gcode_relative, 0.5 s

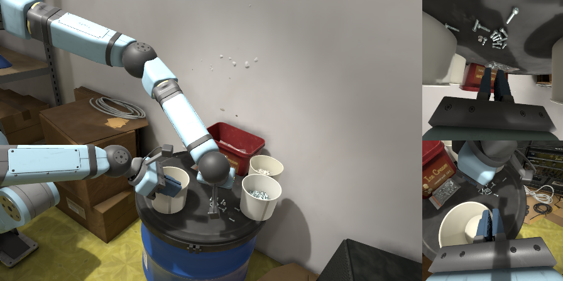R 652 343 597, 58 58 -57, 71 -71 0, 5. L 717 472 570, -20 62 -76, -95 -32 -1, 10. Camera 981 -98 1081, -40 76 -51, 85 52 10

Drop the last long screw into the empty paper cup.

T1 G91 G1 X0.0 Y0.0 Z0.0 A0.0 B0.0 C0.0 S6.3
T2 G91 G1 X12.6 Y10.7 Z-23.6 A4.2 B-1.7 C-10.7 S10.2
